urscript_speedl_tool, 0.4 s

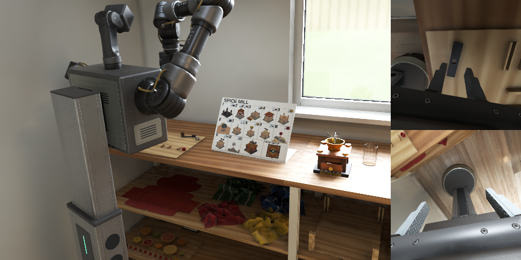R -108 288 1479, 0 100 0, 71 0 -71, 110. L -495 682 2006, -1 100 0, 69 1 72, 35. Base. Camera 755, -2 33 95, 100 6 0

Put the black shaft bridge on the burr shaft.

speedl(in_tool([0.000, 0.000, 0.000, 0.00, 0.00, 0.00]), a=5) # right
rq_move(0) # right
speedl(in_tool([-0.010, -0.010, 0.113, 0.00, 0.00, 0.00]), a=5) # left
rq_move(175) # left
set_base([0.000, 0.000, 0.000])
